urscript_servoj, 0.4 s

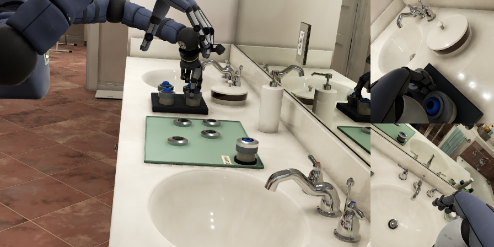R joints 85 88 -39 120 -92 102 -141, 391 -420 335, 0 0 -100, 98 -20 0, 96, tips 15 -12 123, 21 106 124, 4 106 125, -13 107 122, -28 104 102. L joints 92 41 -102 89 58 -96 117, 605 309 68, 0 0 -100, -37 -93 0, 59, tips 15 -10 124, 24 -83 126, 7 -84 126, -10 -40 66, -21 -40 59. Torso joints 712. Base. Camera 202 -1426 497, 20 93 -29, 98 -19 8
servoj([1.4806, 1.5394, -0.6861, 2.0860, -1.6127, 1.7829, -2.4594]) # right
rq_move(0) # right
set_thumb([0.015, -0.012, 0.123]) # right
set_index([0.021, 0.106, 0.124]) # right
set_middle([0.004, 0.106, 0.125]) # right
set_ring([-0.013, 0.107, 0.122]) # right
set_little([-0.028, 0.104, 0.102]) # right
servoj([1.6028, 0.7229, -1.7851, 1.5554, 1.0206, -1.6706, 2.0485]) # left
rq_move(99) # left
set_thumb([0.015, -0.010, 0.124]) # left
set_index([0.024, -0.083, 0.126]) # left
set_middle([0.007, -0.084, 0.126]) # left
set_ring([-0.010, -0.040, 0.066]) # left
set_little([-0.021, -0.040, 0.059]) # left
set_torso([0.712])
set_base([0.000, 0.000, 0.0000])

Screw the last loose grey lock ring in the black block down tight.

servoj([1.4864, 1.5332, -0.6813, 2.0838, -1.6115, 1.7937, -2.4579]) # right
servoj([1.5753, 0.5955, -1.7477, 1.3322, 1.1628, -1.8660, 2.3374]) # left
rq_move(100) # left
set_middle([0.006, -0.083, 0.126]) # left
set_torso([0.710])
set_base([0.000, 0.000, 0.0001])
